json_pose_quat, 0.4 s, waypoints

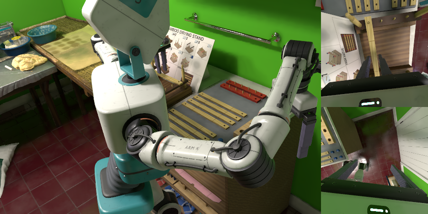R 439 -301 318, 0 0 -100, 0 -100 0, 128. L 283 625 133, 0 0 -100, -90 -44 0, 31. Base. Camera 1 -882 923, 13 82 -56, 96 -24 -13
{"right": {"position": [0.439, -0.301, 0.318], "rotation": [0.000, -1.000, 0.001, 0.001], "gripper": 0.128}, "left": {"position": [0.283, 0.625, 0.133], "rotation": [0.001, 0.848, -0.529, 0.002], "gripper": 0.031}, "base": [0.000, 0.000, 0.000]}

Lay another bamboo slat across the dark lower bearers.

{"right": {"position": [0.439, -0.301, 0.319]}, "left": {"position": [0.323, 0.479, 0.131], "rotation": [0.001, 0.844, -0.536, -0.002], "gripper": 0.034}}
